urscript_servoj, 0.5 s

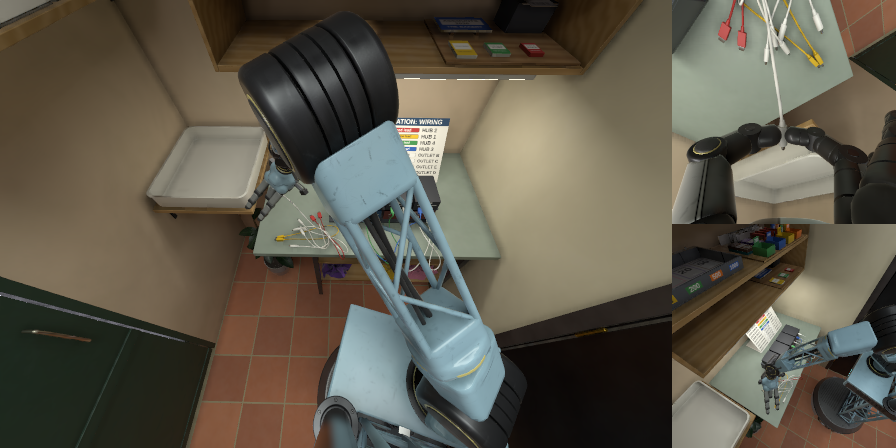R joints -65 38 -22 102 -136 -32 38, 520 595 202, 8 32 -94, -92 39 5, 3, tips 0 -15 157, 30 126 156, 0 11 159, -30 126 155. Torso joints 598. Base. Camera 8 224 897, 53 16 -83, 28 -96 0
servoj([-1.1394, 0.6613, -0.3780, 1.7789, -2.3762, -0.5519, 0.6605])
rq_move(250)
set_thumb([0.000, -0.015, 0.157])
set_index([0.030, 0.126, 0.156])
set_middle([0.000, 0.011, 0.159])
set_ring([-0.030, 0.126, 0.155])
set_torso([0.598])
set_base([0.000, 0.000, 0.0000])

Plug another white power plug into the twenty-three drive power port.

servoj([-0.9977, 0.5295, -0.2761, 1.8025, -2.3337, -0.5612, 0.4499])
rq_move(255)
set_thumb([0.000, 0.001, 0.146])
set_middle([0.000, -0.014, 0.141])
